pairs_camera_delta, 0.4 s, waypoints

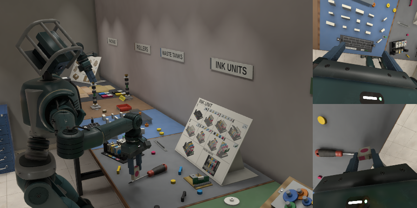R -86 267 1373, 3 96 27, -57 24 -78, 37. L -379 -141 2013, 40 89 23, 37 8 -93, 110. Base. Camera 703, -4 -96 -27

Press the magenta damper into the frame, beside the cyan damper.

R: position x=-18 y=-52 z=+42 rotation rx=-1.6 ry=-36.5 rz=-10.2 grip=-12 | L: position x=+0 y=+0 z=+0 | base forward=+0 left=+0 turn_left=+0.0
